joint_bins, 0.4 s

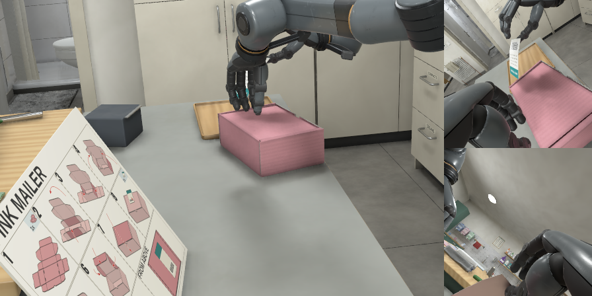R joints 44 78 -99 143 114 82 -65, 444 -163 990, 86 13 -50, 48 15 86, 19, tips 17 28 123, 25 64 124, 6 64 124, -14 64 120. L joints 39 58 -56 119 71 -51 -12, 484 61 932, -1 -1 -100, -29 96 -1, 20, tips 17 -28 123, 25 -65 125, 6 -65 125, -14 -65 121. Torso joints 727. Base. Camera 557 1354 1321, 0 -94 -35, -100 3 -7

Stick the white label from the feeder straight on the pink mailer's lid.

119 66 140 118 136 168 65 50 128 128 129 128 128 128 128 128 128 128 128 128 115 155 140 148 128 134 136 54 128 128 128 128 128 128 128 128 128 128 128 128 128 128 128 128
